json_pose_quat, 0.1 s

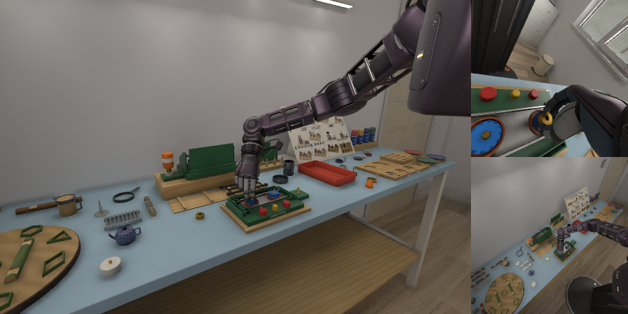R 437 -215 55, 0 0 -100, -29 96 0, 18, tips 13 25 104, 19 55 105, 5 55 105, -8 34 54, -18 33 49. Base. Camera 144 316 355, 52 -80 -29, -84 -55 -1
{"arm": {"position": [0.437, -0.215, 0.055], "rotation": [0.001, -0.146, 0.989, 0.002], "gripper": 0.018, "thumb": [0.013, 0.025, 0.104], "index": [0.019, 0.055, 0.105], "middle": [0.005, 0.055, 0.105], "ring": [-0.008, 0.034, 0.054], "little": [-0.018, 0.033, 0.049]}, "base": [0.000, 0.000, 0.000]}

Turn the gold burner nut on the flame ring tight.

{"arm": {"position": [0.437, -0.216, 0.055], "rotation": [0.001, 0.063, 0.998, -0.002], "gripper": 0.002, "thumb": [0.014, 0.040, 0.098], "index": [0.018, 0.047, 0.103], "middle": [0.005, 0.045, 0.101], "ring": [-0.008, 0.034, 0.052], "little": [-0.017, 0.034, 0.047]}}
